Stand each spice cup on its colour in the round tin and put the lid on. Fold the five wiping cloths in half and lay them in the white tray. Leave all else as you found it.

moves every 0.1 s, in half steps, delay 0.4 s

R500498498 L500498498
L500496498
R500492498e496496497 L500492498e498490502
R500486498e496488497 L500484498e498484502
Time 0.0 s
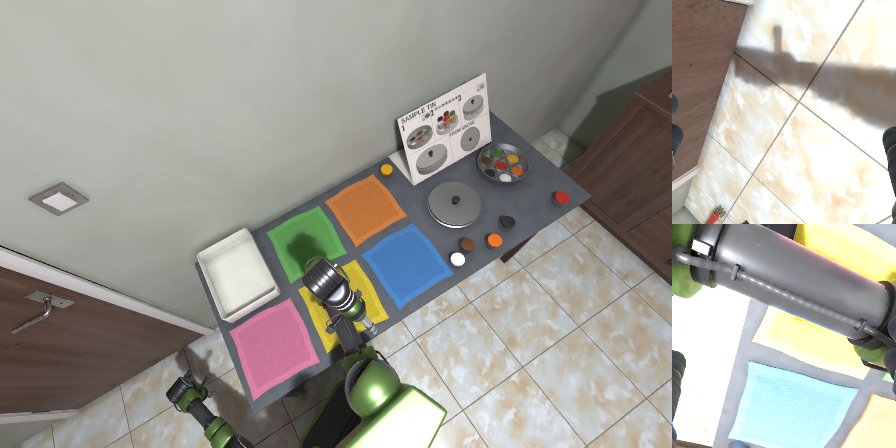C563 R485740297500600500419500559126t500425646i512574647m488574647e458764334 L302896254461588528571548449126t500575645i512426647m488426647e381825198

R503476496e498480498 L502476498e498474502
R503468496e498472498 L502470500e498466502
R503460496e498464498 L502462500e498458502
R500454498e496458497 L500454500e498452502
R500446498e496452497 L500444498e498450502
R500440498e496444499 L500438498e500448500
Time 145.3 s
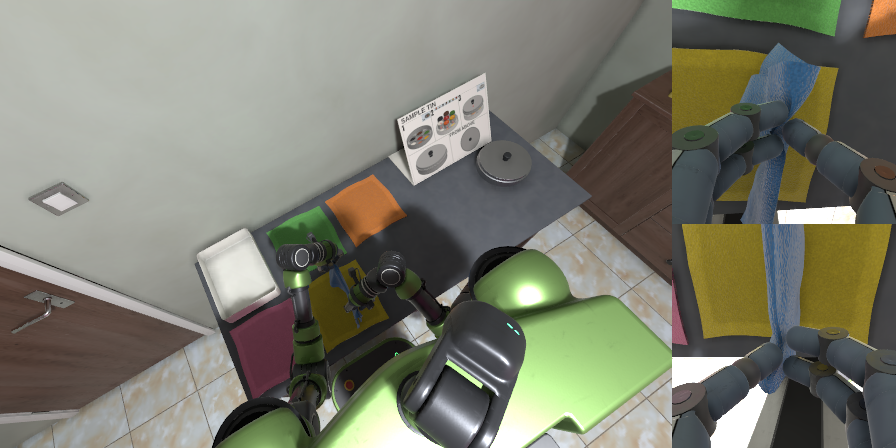C563 R485761307483598496585517550000t500490645i512510644m488506647e568749269 L464761344509599511586486550000t500508644i512494647m488493644e453747253

B499519500
B500509500
hold
hold
hold
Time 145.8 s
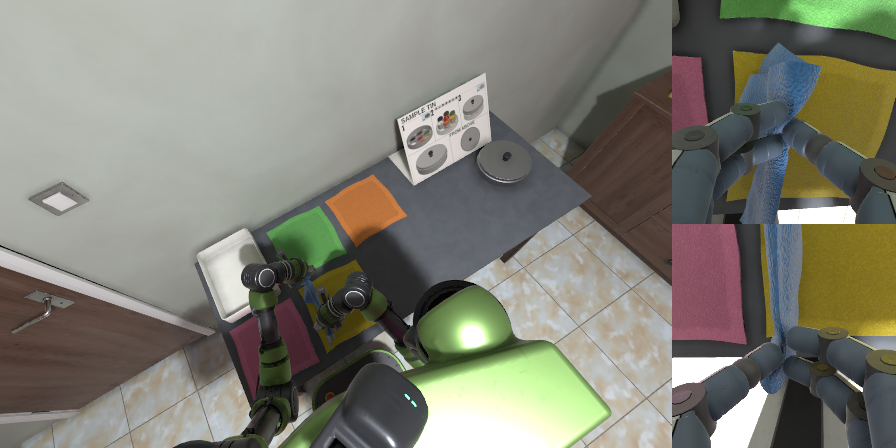C563 R463761295483598496585517550000t500490645i512510644m488506647e546749255 L442761331510599511586486550000t500508644i512494647m488493644e432747239

hold
hold
hold
hold
hold
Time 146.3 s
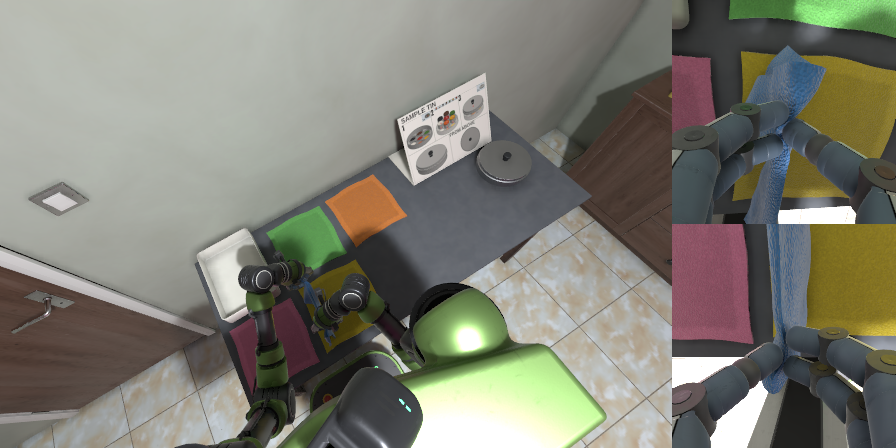C563 R463761295482598495585518550000t500490645i512510644m488506647e546749255 L442761331509599511586486550000t500508644i512494647m488493644e431747239

hold
hold
hold
hold
hold
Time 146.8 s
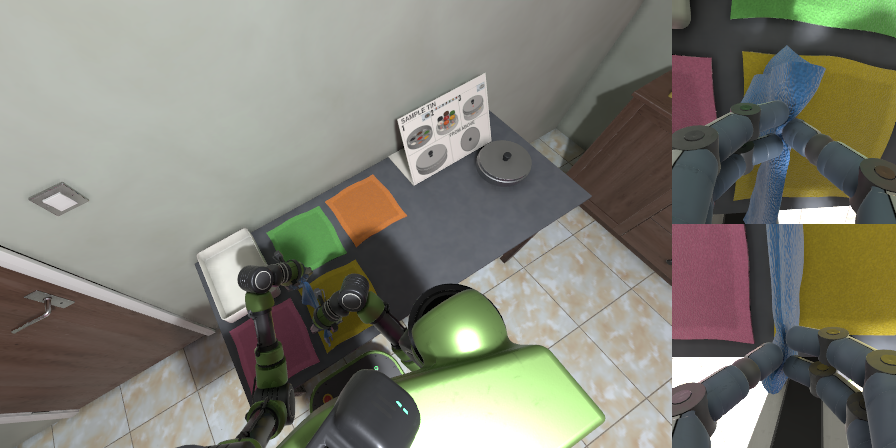C563 R463761294483598496585517550000t500490645i512510644m488506647e546749255 L442761330509599511586486550000t500508644i512494647m488493644e431747239

hold
hold
R497496504 L497496504
R492494509 L492494509
R485490518502500500500 L485490518502500500500
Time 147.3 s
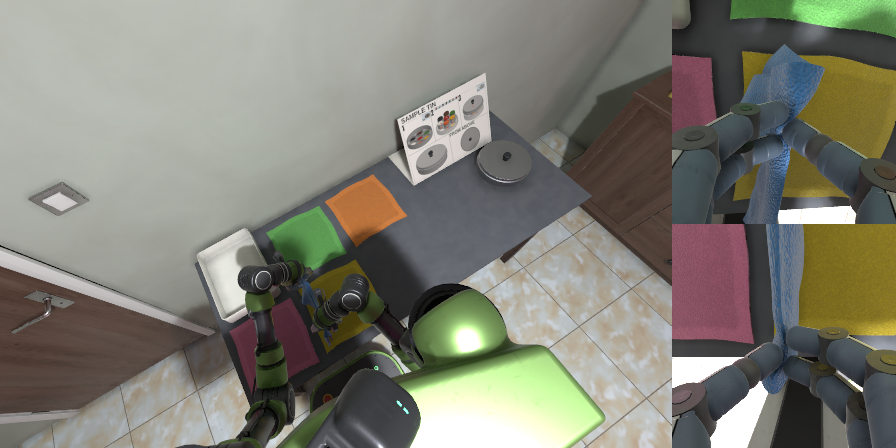C563 R463761294483598496585517550000t500490645i512510644m488506647e546749255 L442761330509599511586486550000t500508644i512494647m488493644e431747239

R480488525 L480488525
R476484535504500501500 L474484534504500503500
R471482542504500501500 L471480542504498503500
R466476549506502501500 L466478549504498503500
R461474556506502501500 L461474556506498503500
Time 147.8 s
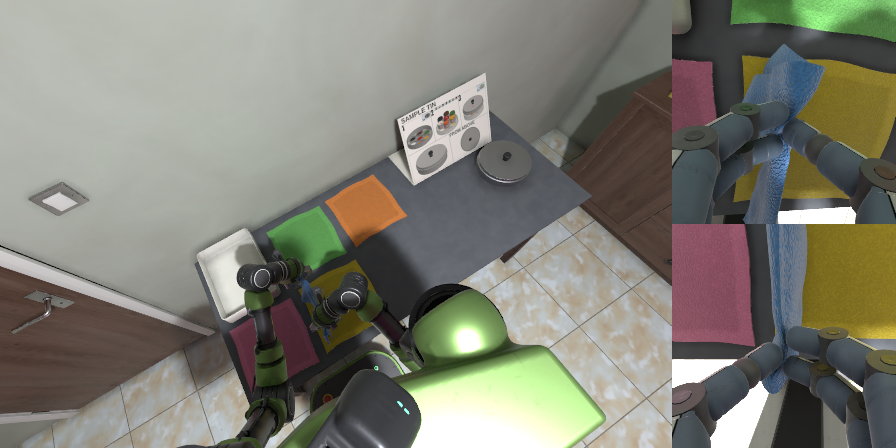C563 R462760296482598496585517550000t500490645i512510644m488506647e544749257 L441760332509599512586486550000t500508644i512494647m488493644e431747241

R456472562506502501500 L456472562506500503500
R453472563506500501500 L453470563506500503500
R451472563508500501500 L451472563506498503500
R450472561508500501500 L450472561508498503500
R444476556508502501500 L444476558
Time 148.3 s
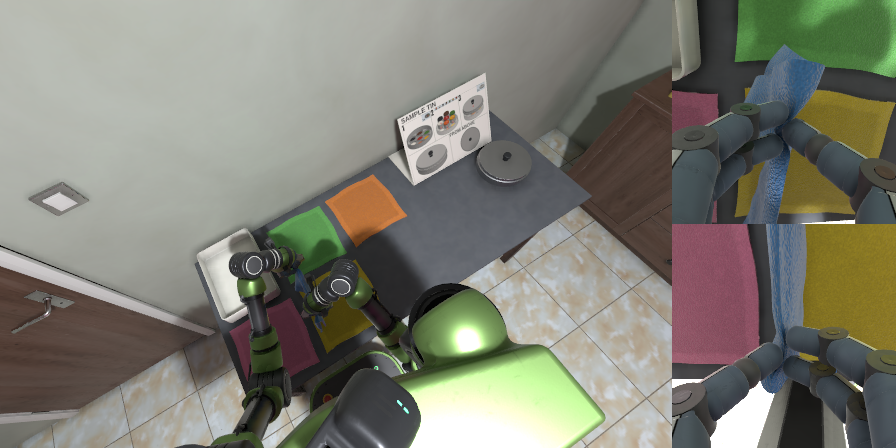C563 R455756306482598499585516550000t500490645i512510644m488506647e533751266 L434756342508599514586486550000t500508644i512494647m488493644e428744250

R441478551508502501500 L441478553505500505500
R436482546 L436482546505500507500
R432486542506500501500 L432486542
R429490537506500501500 L429490535503498507500
R426492531506500501500 L428492533501498506500
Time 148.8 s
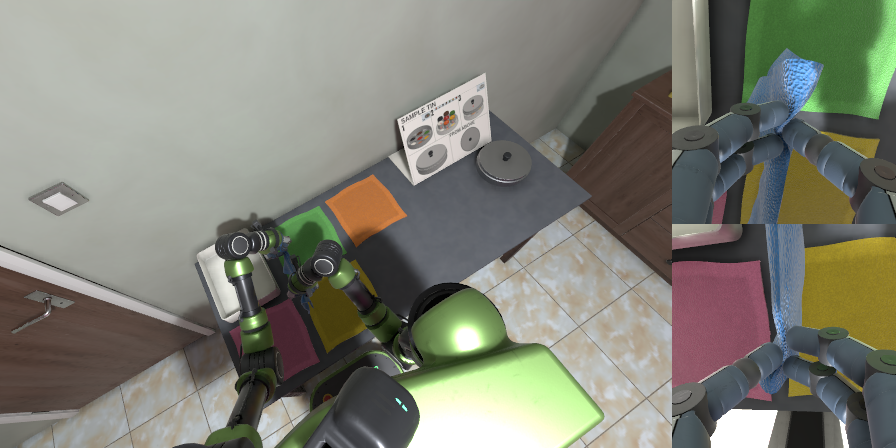C563 R444751320482598504585514550000t500490645i512510644m488506647e520750278 L423751356506598518585486550000t500508644i512494647m488493644e423737262

R425494526506500501500 L426494529501500508500
R425496524506500501500 L425496526501500508500
R425496524506500501500 L427496525503500509500
R427496525506502501500 L427496525
R434496522506502501500 L434496522503500507500
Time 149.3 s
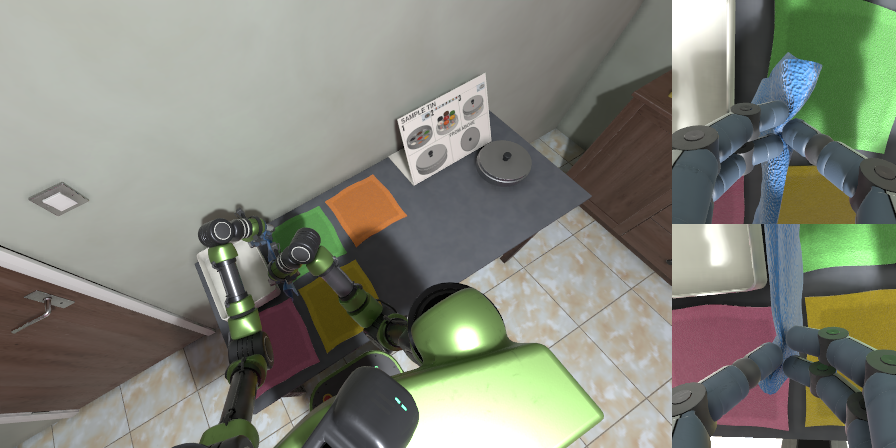C563 R429748329482598508586512550000t500490645i512510644m488506647e508746288 L408748365502598520586489550000t500508644i512494647m488493644e416730270

R440498519 L440496519
R451498514504500501500 L451496516501500506500
R460498512504500501500 L459496514
R470496509 L470496509
R479498507 L479496507502498502500
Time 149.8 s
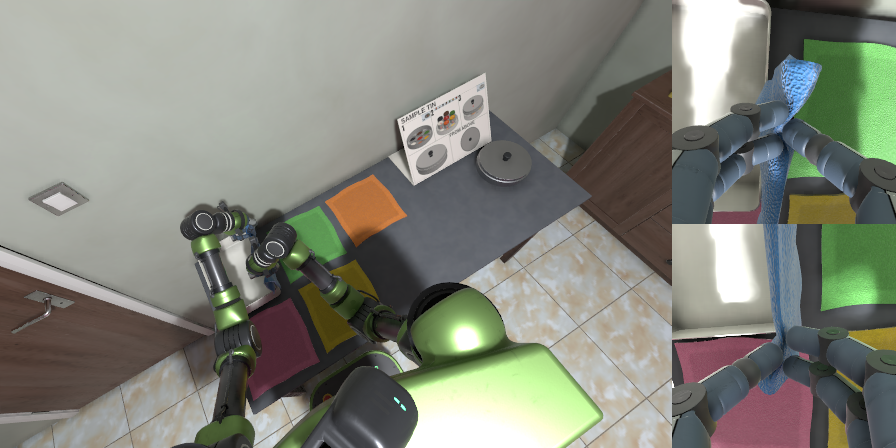C563 R412747336482598512586510550000t500491645i512510644m488506647e495741294 L391748372496598520586493550000t500508644i512494647m488493644e408722276

hold
hold
hold
hold
hold
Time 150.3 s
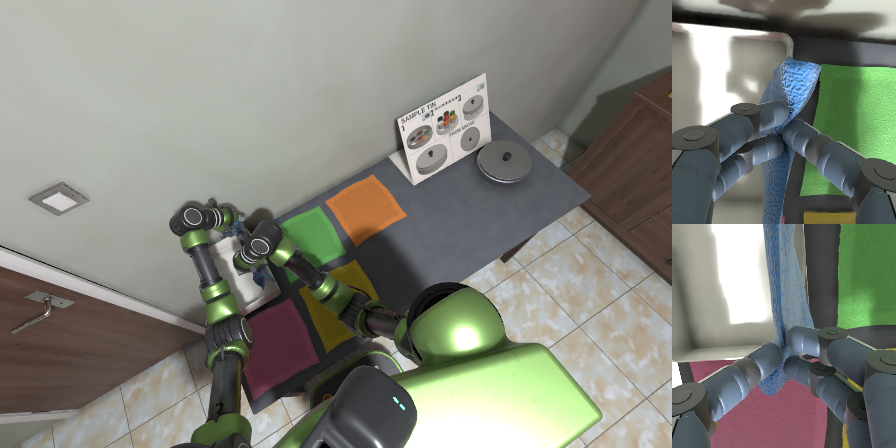C563 R404747339482597513586509550000t500491645i512510644m488506647e491738296 L383747375494598521586494550000t500508644i512494647m488493644e405719278

hold
hold
hold
hold
hold
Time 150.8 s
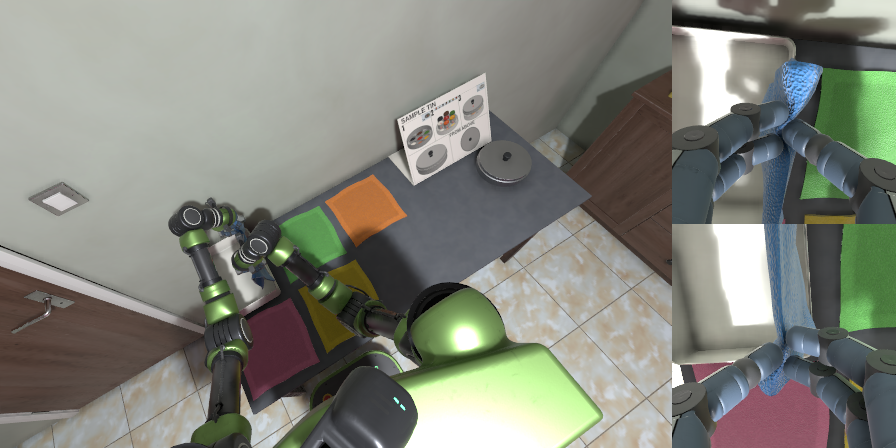C563 R404747339482597514586509550000t500491645i512510644m488506647e490738296 L383747375494598521586495551000t500508644i512494647m488493644e405719278

R500506498 L500506500498502500500
R498516500498500498500 L500516500
R498528500499500496500 L498528502496500501500
R496538501497500495500 L496540501496500501500
R496550501495498493500 L496550501493500503500
R493558503495498493500 L494558501493500503500
R491560503495500493500 L491558503493500503500
R490558498495500493500 L490556500493500503500
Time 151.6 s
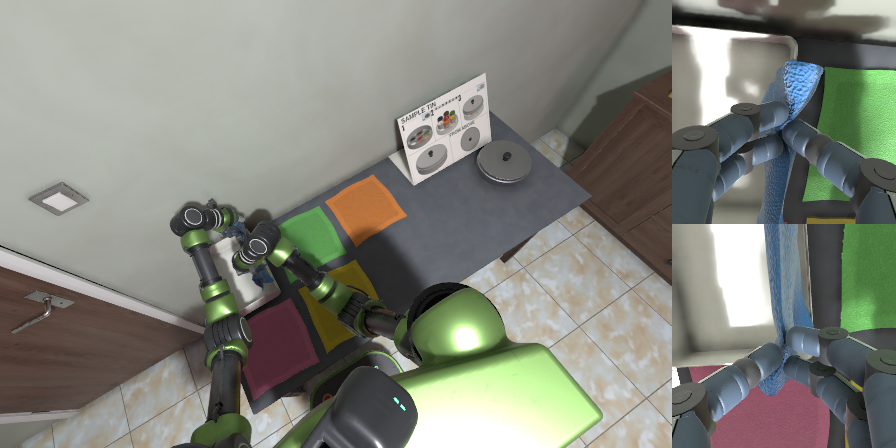C563 R403751339483598513586508550000t500491645i512510644m488506647e490738296 L382751375494598519586496551000t500508644i512494647m488493644e405718279

R483548493 L483548493
R476540486 L478540486
R471532481 L471532481
R469528479 L469528479
R467524476 L467526476
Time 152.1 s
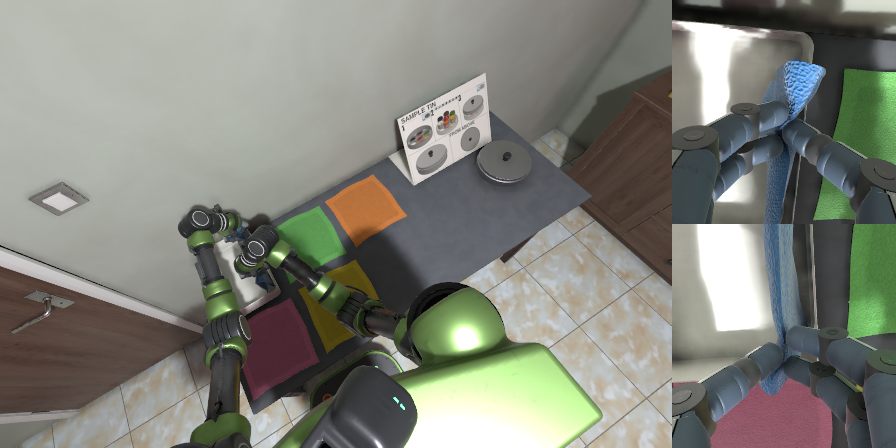C563 R401763340489599509586505550000t500491644i512510644m488506647e490738296 L380763376492599514586500550000t500508644i512494647m488493644e405717280

R465524476 L465524476
R467524478500500500500 L465522476
R467524478500500498500 L467524478
R467526478503500496500 L467526478
R467526478505500495500 L467526478
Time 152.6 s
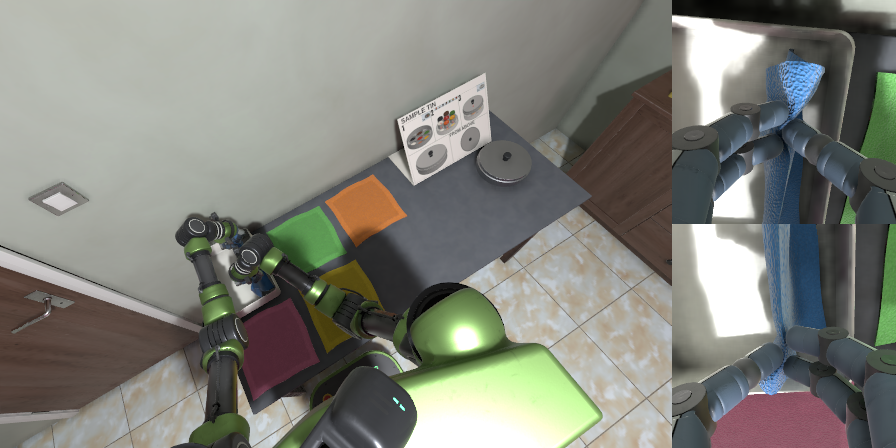C563 R394771335489599508586505550000t500491644i512510644m488506647e487737295 L373771371492599514586500551000t500508644i512494647m488493644e402718277

R467528476505500495500 L469526479
R469528479t500517491 L469528479
R471528479502500498500 L471528479
R471530481 L471528479
R473530479 L471530481
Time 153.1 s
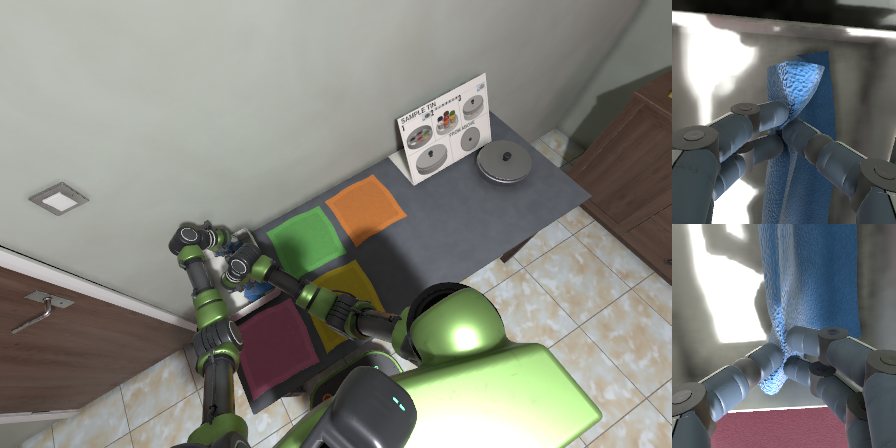C563 R387776331492599510586502551000t500491644i512510644m488506647e483734294 L366776367492599514586500551000t500508644i512494647m488493644e399718276

R473530481 L471530481
R475528482 L475528482
R478528484 L479526482
R478524484 L480524485
R480524485 L480522485
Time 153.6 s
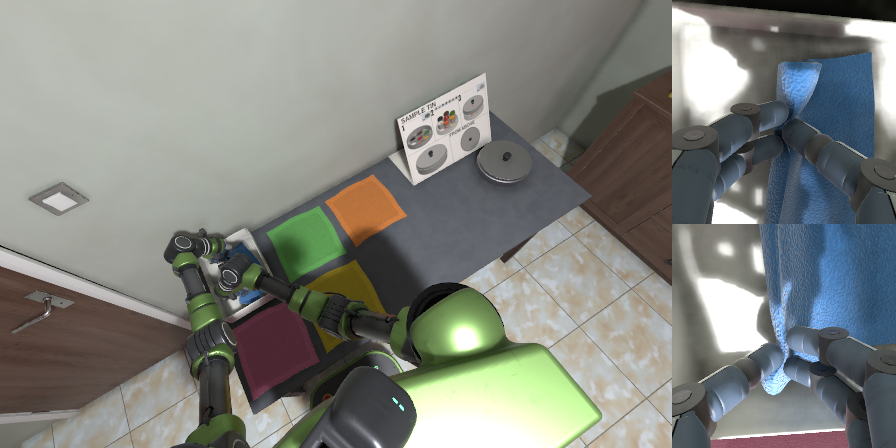C563 R379784327494599511586500551000t500491644i512510644m488506647e477731293 L358784363492599514586500551000t500508644i512494647m488493644e395717274

R484522487 L482522487
R486522488 L486520488
R489518490 L489518490
R493516491 L493514491
R497508495 L497508493
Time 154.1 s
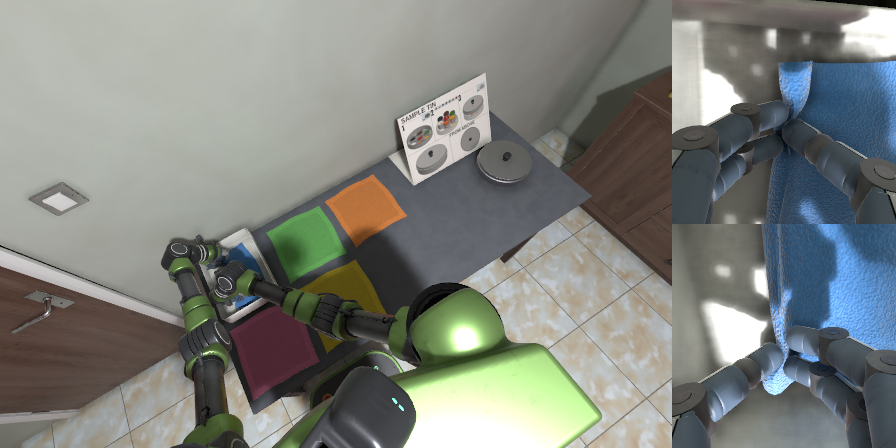C563 R374789324494599511586500551000t500491644i512510644m488506647e473728293 L353789360492599514586500551000t500508644i512494647m488493644e392715274

hold
R500500498
hold
hold
hold
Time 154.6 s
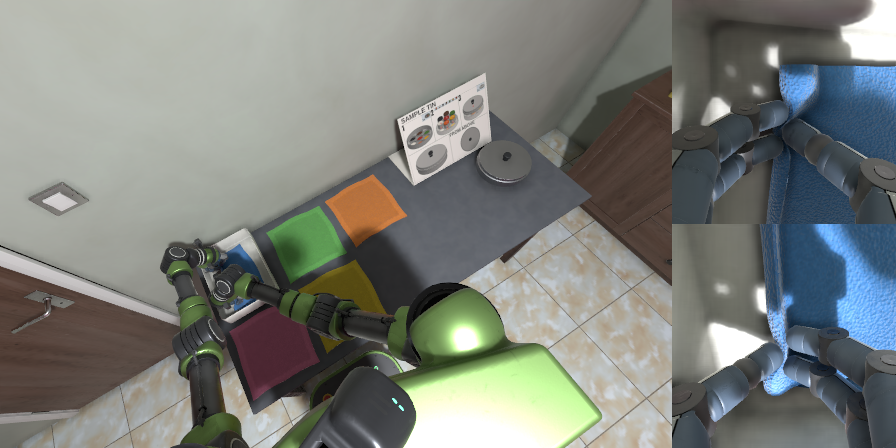C563 R372793323494599511586500551000t500491644i512510644m488506647e471726293 L351793359492599514586500551000t500508644i512494647m488493644e389712275

hold
L504496499
hold
L505496497
L505496497
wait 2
Rt500517492m500482492 Li500516492
Rt500508495i500500499m500492495 Lt500493496i500507496m500501499
Rt500492500i500510502m500509499 Lt500509500i500490499m500488502
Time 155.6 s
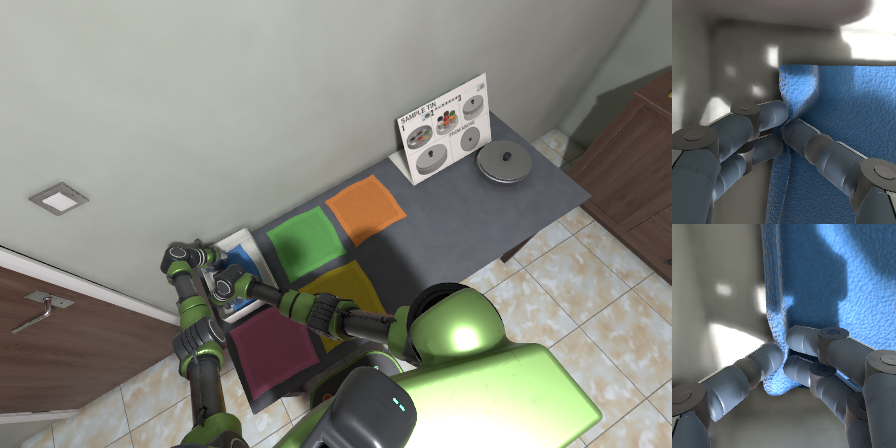C563 R372793323493599511586500551000t500491644i512510644m488506647e470726293 L351793359492599514586500551000t500508644i512494647m488493644e389712275

Rt500481501i500517502m500520499 Lt500521501i500479499m500480502
Rt500478502i500517502m500523500 Lt500523502i500477500m500479502
Rt500480501i500511501m500521500 Li500484500
Rt500486500m500515500 Lt500506500i500493500m500494500
Rm500510500 Lt500501500m500497500
Lm500500501
Rt500499500m500502500 Lm500501500
R502498498t500501500m500499500 Lm500501500
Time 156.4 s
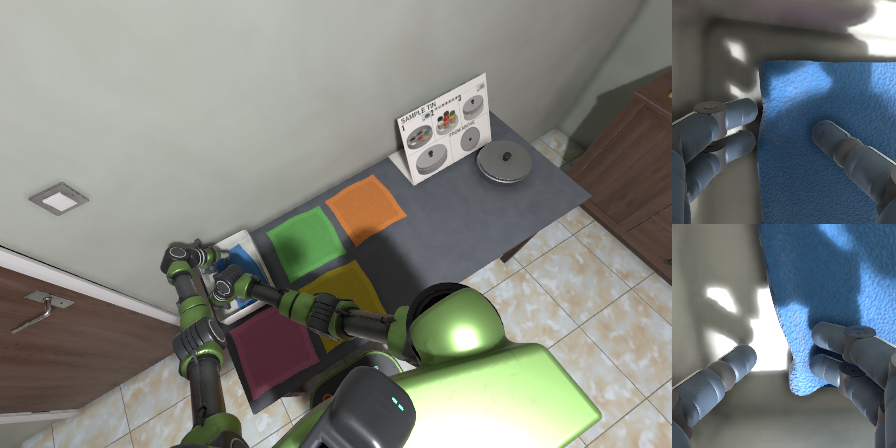C563 R372793323493599511586500551043t500469645i512528646m488529646e470726293 L351793359492599514586500551041t500530645i512472646m488471646e389712275

R502496498t500502500m500498500 L505494497
R502492498t500503500m500496500 L505490497
R502490498t500504500m500495500 L505488497
R502488498t500504500 L502486498
R504486499t500503500m500497500 L502484498
R504484501t500502500 L502482498
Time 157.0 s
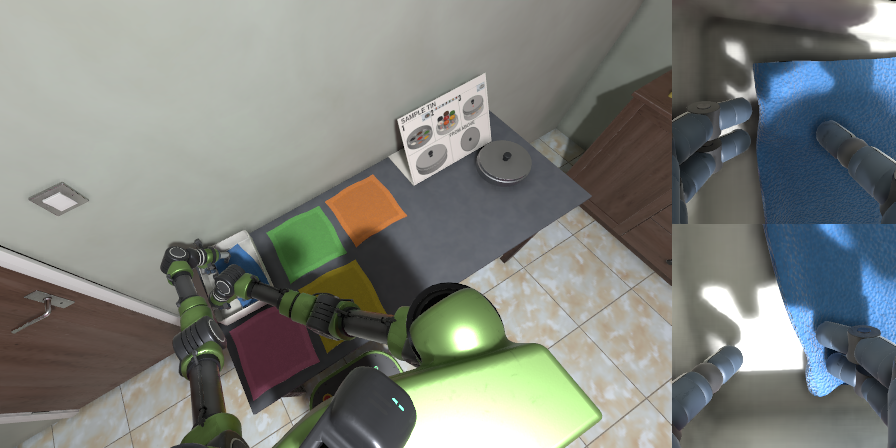C563 R372793322493599511586500551050t500464645i512529646m488535646e470726293 L351793358492599514586500551042t500530645i512471646m488471647e389712275

R502480500 L505482497
R502478500 L505478497
R502474498 L505474497
R504468499 L505466497
R506454499 L507452497
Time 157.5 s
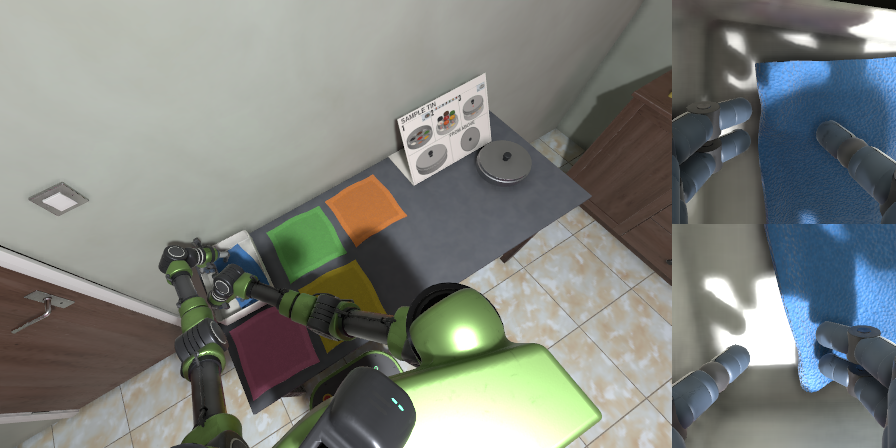C563 R372791322494599511586500551043t500469645i512529646m488530646e471727292 L351790358492599514586500551042t500530645i512471646m488471647e390714274

R508438501 L511438496
R521430505 L524430500
R537432508498500502500 L539430506498500498500
R561444514 L561442514499500496500
R578454519497500504500 L576456520499500496500
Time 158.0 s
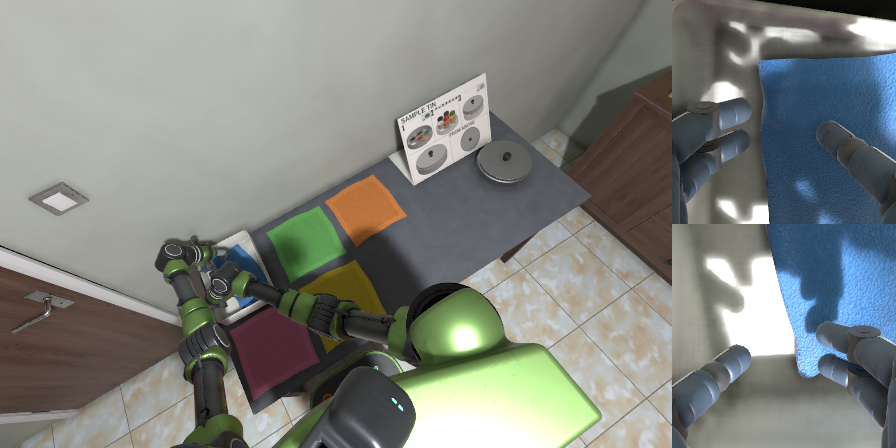C563 R372785322493599511586500551043t500469645i512529646m488529646e471727292 L351785358492599514586500551042t500530645i512471646m488471647e391717272

R590464523497500506500 L585464524499500496500
R592470521495500505500 L587468524499500496500
R586472520495500503500 L583472524499500496500
R576476516497500504500 L574476520499500496500
R559480514 L558480515
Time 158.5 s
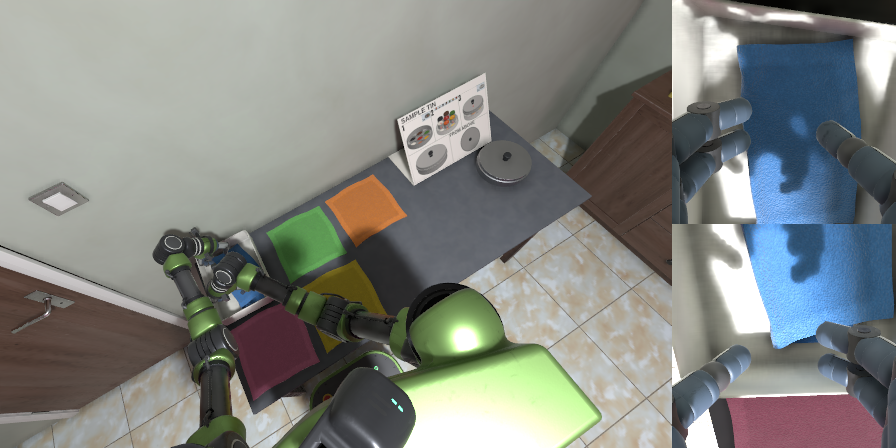C563 R382771325491599510586502551043t500469645i512529646m488529646e481734292 L362771361494599513586499551042t500530645i512471646m488471647e398721272

R543486509498500502500 L541486511
R523492506 L523492506500500498500
R512496502
L504496499
hold
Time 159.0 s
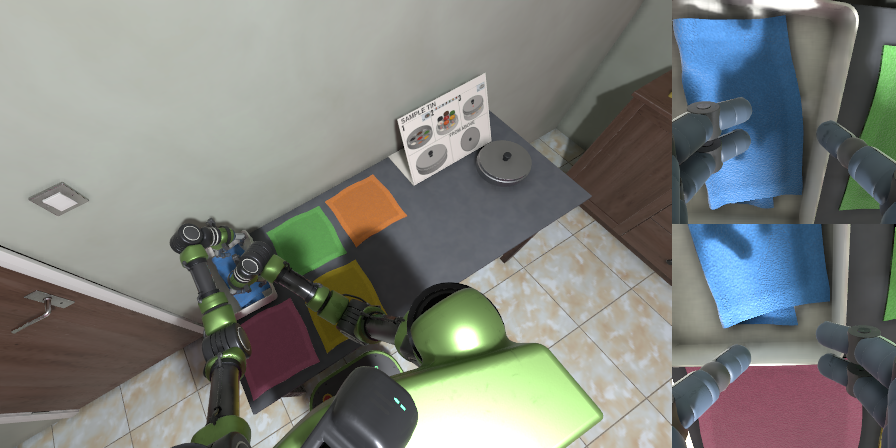C563 R398766329488599508586507551043t500470645i512529646m488529646e492740291 L377766365496599512586497551042t500530645i512471646m488471647e404723273

hold
hold
R513498496 Lt500499500m500501500
R527498496 Lt500494499i500504499m500505499
R548500494498500500500 Lt500497500i500503500m500503500
R566500492498500498500 Lt500496499i500503499m500504499
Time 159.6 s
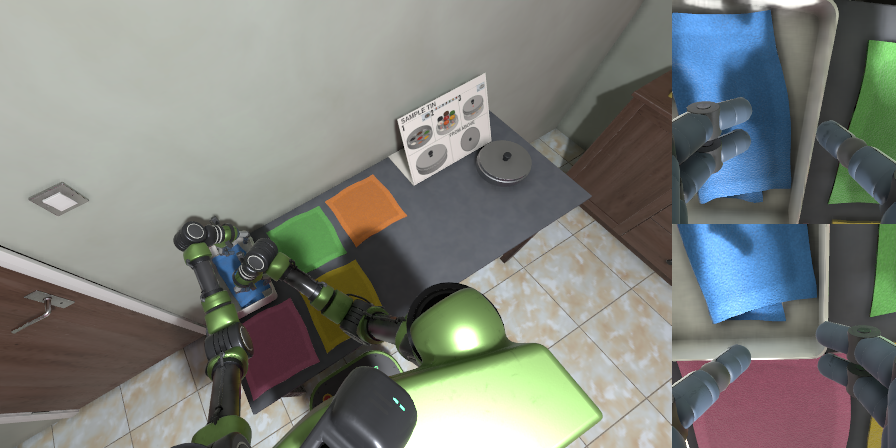C563 R400765330488599507586507550043t500470645i512529646m488529646e492740292 L379765366497599512586496551042t500530645i512471646m488471647e404723273

R587500490496500497500 Lt500489497i500509498m500509498
R603498488496500497500 Lt500498500i500501500m500501500
R614498486496500497500 L505500497500496500500t500494499i500505500m500505500
R618500487496500497500 L507502493498492500500t500505502i500497502m500497501
R618502485497500495500 L510504487498484500500i500498501
